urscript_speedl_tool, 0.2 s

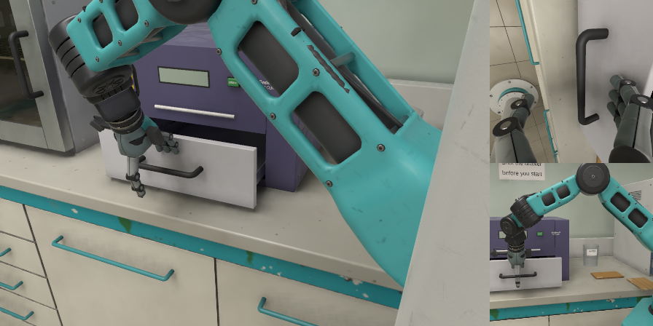R -179 335 649, 16 91 39, 34 -43 84, 94, tips 0 -56 122, 19 53 123, 0 54 123, -19 53 123. Camera 431, 0 45 89, 100 1 0

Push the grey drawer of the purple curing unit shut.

speedl(in_tool([-0.001, 0.168, 0.079, 0.00, 0.00, 0.00]), a=5)
rq_move(23)
set_thumb([0.000, 0.000, 0.000])
set_index([0.000, 0.000, 0.000])
set_middle([0.000, 0.000, 0.000])
set_ring([0.000, 0.000, 0.000])
